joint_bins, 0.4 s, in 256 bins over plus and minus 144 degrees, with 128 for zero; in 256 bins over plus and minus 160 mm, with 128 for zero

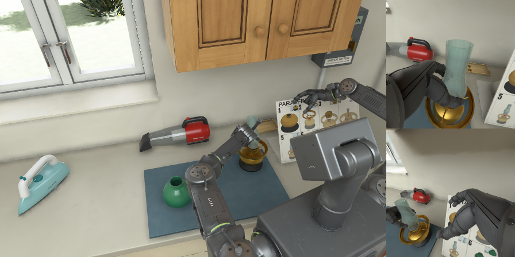R joints 109 78 -105 81 128 -48 16, 571 -413 306, 12 69 -71, 98 -18 -1, 67, tips 12 0 104, 20 79 106, 5 79 105, -8 34 55, -18 33 50. L joints 79 -4 -87 62 48 -48 109, 617 -213 182, 3 -70 -71, -97 -20 16, 54, tips 13 -5 105, 20 -72 105, 5 -72 105, -8 -36 47, -18 -35 43. Torso joints 835. Base. Camera -164 398 1030, 71 -30 -63, -42 -90 -5

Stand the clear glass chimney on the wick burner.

128 128 128 128 128 128 128 211 128 128 128 128 128 128 128 128 128 128 128 128 128 128 128 128 128 128 128 127 128 128 123 128 128 128 128 128 128 128 128 128 128 128 128 128 128 128 128 128 128 128
